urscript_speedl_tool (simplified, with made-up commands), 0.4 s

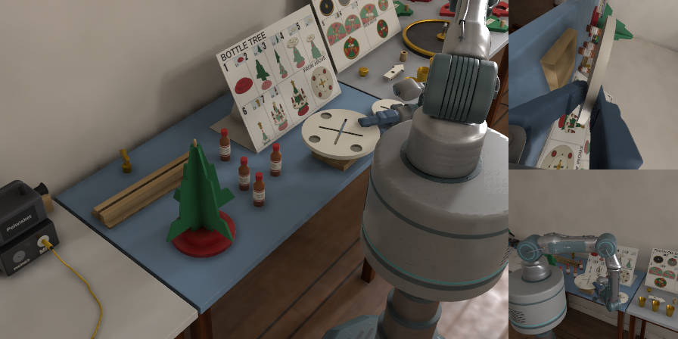R 311 990 1370, -97 2 -26, -2 -100 -1, 11. Base. Camera 1074, 0 65 76, 100 0 0

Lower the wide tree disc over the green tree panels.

speedl(in_tool([0.000, 0.008, 0.002, -0.01, 0.00, 0.00]), a=5)
rq_move(254)
set_base([0.000, 0.000, 0.000])
